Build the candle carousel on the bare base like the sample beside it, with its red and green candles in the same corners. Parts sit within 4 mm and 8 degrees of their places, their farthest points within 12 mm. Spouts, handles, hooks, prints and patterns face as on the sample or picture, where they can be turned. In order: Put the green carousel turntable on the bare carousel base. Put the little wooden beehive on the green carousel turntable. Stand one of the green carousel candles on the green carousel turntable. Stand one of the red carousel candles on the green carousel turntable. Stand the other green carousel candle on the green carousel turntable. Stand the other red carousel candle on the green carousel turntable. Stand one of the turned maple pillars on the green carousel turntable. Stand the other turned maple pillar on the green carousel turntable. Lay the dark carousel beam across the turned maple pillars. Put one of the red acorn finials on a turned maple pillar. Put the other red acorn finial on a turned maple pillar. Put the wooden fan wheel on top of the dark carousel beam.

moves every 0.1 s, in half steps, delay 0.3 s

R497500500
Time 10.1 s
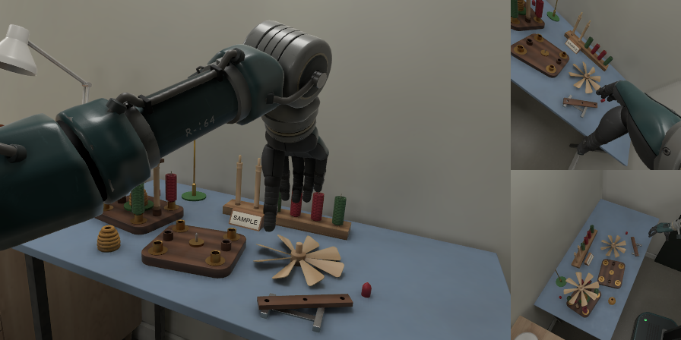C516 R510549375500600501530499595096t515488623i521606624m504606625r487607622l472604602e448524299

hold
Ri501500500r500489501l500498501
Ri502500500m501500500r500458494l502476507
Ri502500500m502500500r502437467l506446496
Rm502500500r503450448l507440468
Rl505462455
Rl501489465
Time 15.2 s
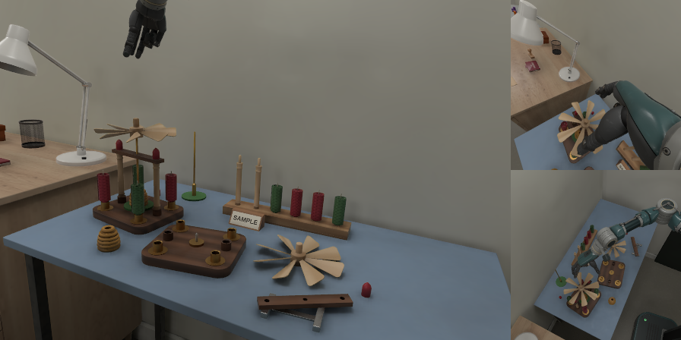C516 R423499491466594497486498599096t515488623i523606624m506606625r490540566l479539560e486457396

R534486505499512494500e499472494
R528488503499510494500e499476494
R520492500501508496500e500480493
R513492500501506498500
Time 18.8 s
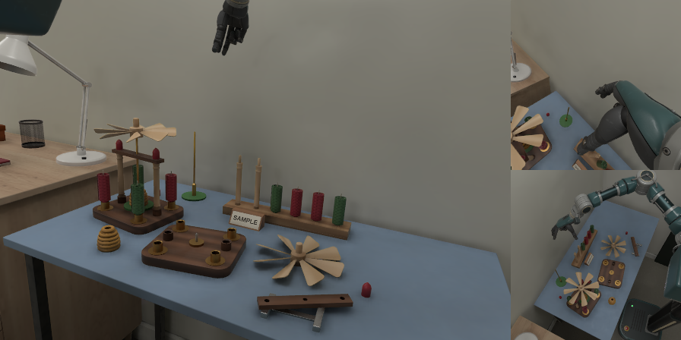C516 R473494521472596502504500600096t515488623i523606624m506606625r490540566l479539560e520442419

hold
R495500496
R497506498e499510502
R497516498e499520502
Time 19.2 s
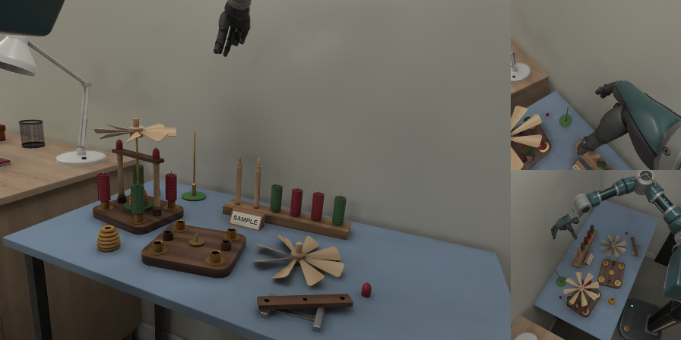C516 R474494522471596501504500600096t515488623i523606624m506606625r490540566l479539560e520443420

R497526500e499532502
R496536499e500542503
R497548498e500548503
R497554498e502550501
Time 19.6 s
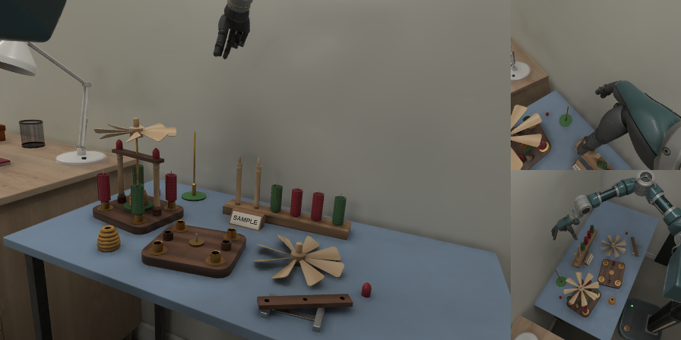C516 R474498522471596501504500600096t515488623i523606624m506606625r490540566l479539560e520446420

R497546498e499544502
R497540498e499544502
R497540498e500548500
R497546498e500552503
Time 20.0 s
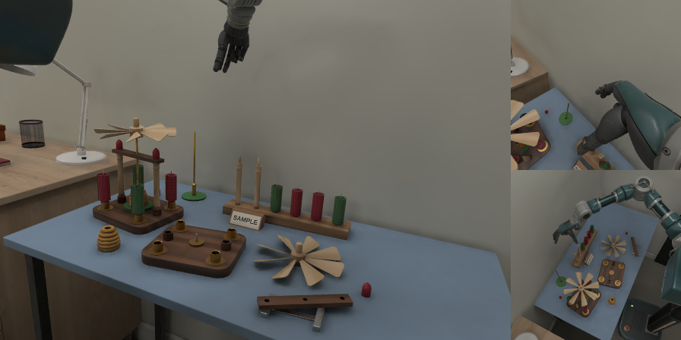C516 R474507522471596501504500600096t515488623i523606624m506606625r490540566l479539560e521453420

R497540498e499544502
R497542498e499546502
R496542499e499548502
R496544499e499550502
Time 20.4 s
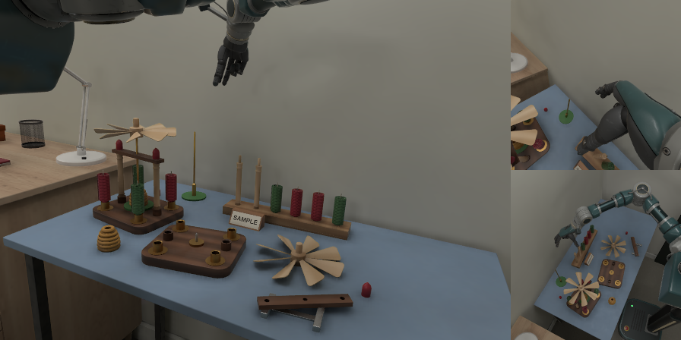C516 R474517522471596501504500600096t515488623i523606624m506606625r490540566l479539560e521465420

R497544498e499550502
R497546498e500550500
R497546498e500550500
R497546498e499550502
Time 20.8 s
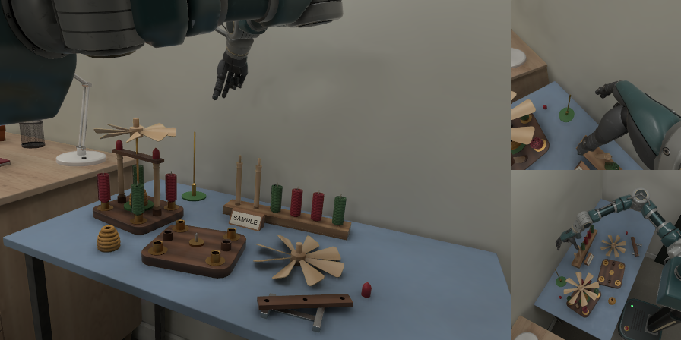C516 R474527522471596501504500600096t515488623i523606624m506606625r490540566l479539560e521474420

R497544498e499550502
R497544498e499550502
R497538498e499548502
R497528498e499540502
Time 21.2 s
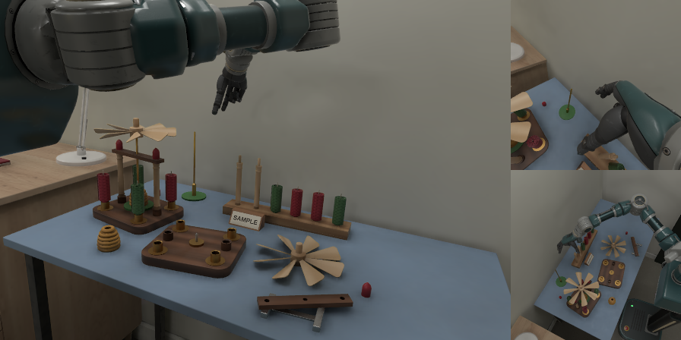C516 R474536521471596501504500600096t515488623i523606624m506606625r490540566l479539560e521482420

R497516500
hold
R497502498
hold
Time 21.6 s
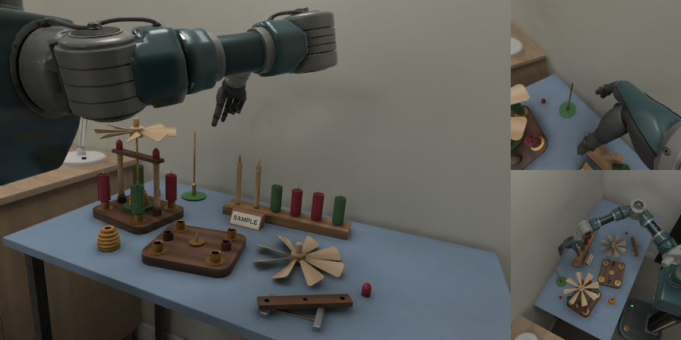C516 R474543522471596501504500600096t515488623i523606624m506606625r490540566l479539560e520492420

hold
hold
E504501
E524504
E556508
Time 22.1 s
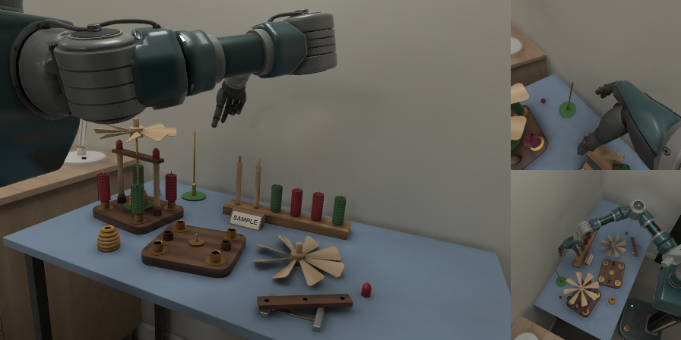C516 R474543521471596501504500600096t515488623i523606624m506606625r490540566l479539560e521492420

E589513
E610516
E613516
E595514
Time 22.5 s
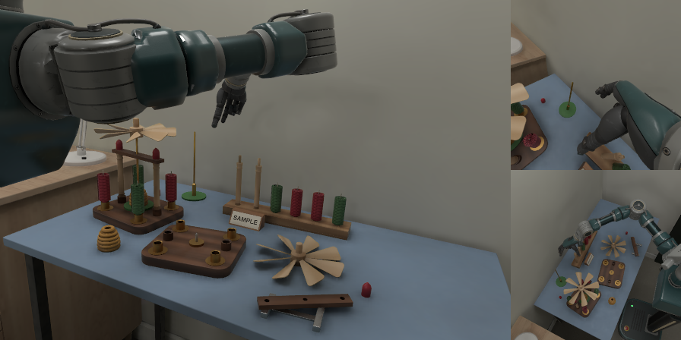C516 R474543521471596501504500600096t515488623i523606624m506606625r490540566l479539560e521492420

E561509
hold
hold
hold
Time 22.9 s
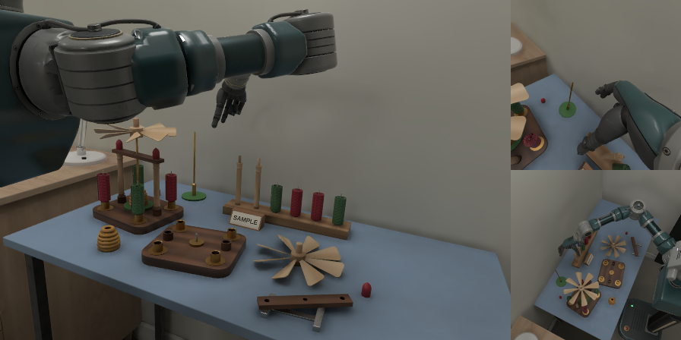C516 R474543522471596501504500600096t515488623i523606624m506606625r490540566l479539560e521492420

hold
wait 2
R491484505t500503501i500494501m500497500
R485472517t500508501i500489501m500492500
R471482541t500512501i501486501m500488500
